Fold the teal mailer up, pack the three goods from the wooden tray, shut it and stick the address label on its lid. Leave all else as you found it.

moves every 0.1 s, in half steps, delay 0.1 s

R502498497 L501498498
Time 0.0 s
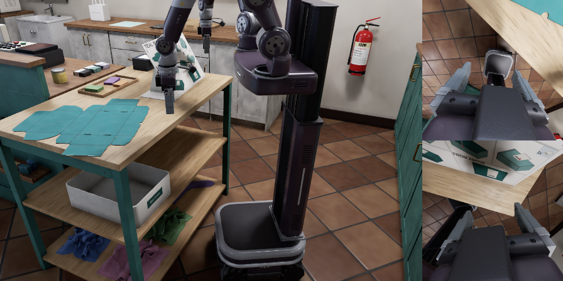C529 R492605694501600499491501600094e517494657 L460618529499600500492500600094e498502528

B501502498
B505509492
L502500497 B511518484
B516527475
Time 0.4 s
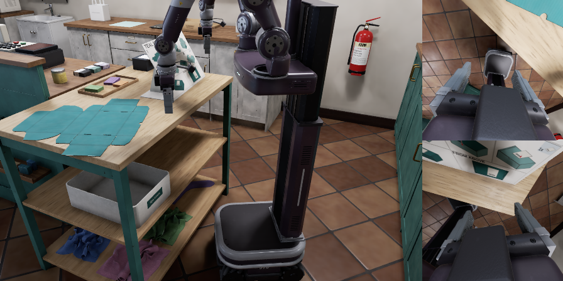C529 R494605692500600499494501600094e518494654 L458617529499600499495501600094e495502526

B521535468
B526542461
B530547456
B532552451
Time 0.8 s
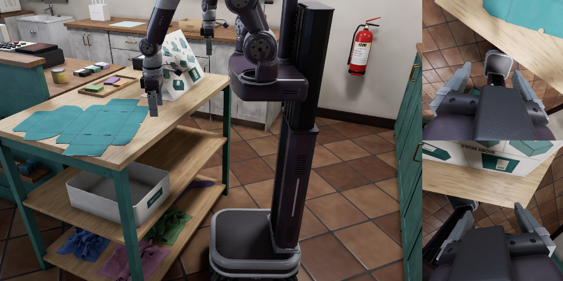C529 R497605682500600499503501600094e518493645 L446617522499600500504500600094e485502518

B535555448
B537557446
B537558446
R500498500 B536558446
